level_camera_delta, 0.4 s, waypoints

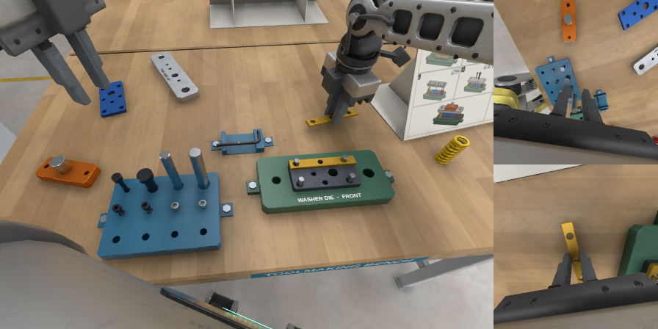R 193 371 402, 0 100 1, 32 1 -95, 17. L -199 189 257, 0 100 0, 41 0 91, 24. Base. Head 20 54. Camera 405, 0 81 58, 100 0 0

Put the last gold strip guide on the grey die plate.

R481448430499511501483 L500500500 B500500500
